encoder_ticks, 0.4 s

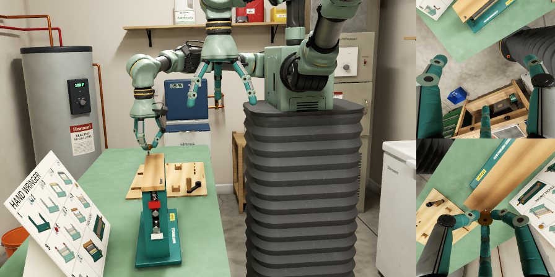R joints 98 -12 -101 55 -108 102 -162, 533 132 254, -1 0 -100, 96 27 -1, 23, tips 0 -20 146, 17 9 146, -17 9 146. L joints 5 125 6 119 -84 99 -94, 317 413 426, 0 0 -100, 0 -100 0, 142, tips 0 82 147, 71 -41 147, -71 -41 147. Torso joints 502. Base. Camera 391 1332 539, -4 -97 -22, -100 5 -3
3165,1914,903,2677,824,3206,206,23,0,-20,146,17,9,146,-17,9,146,2100,3473,2120,3397,1088,3179,982,142,0,82,147,71,-41,147,-71,-41,147,502,0,0,2048

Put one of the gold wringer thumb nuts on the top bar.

3155,1915,900,2682,820,3195,214,8,0,-13,143,9,2,142,-11,5,144,2100,3473,2120,3397,1088,3179,982,142,0,82,147,71,-41,147,-71,-41,147,502,0,0,2048
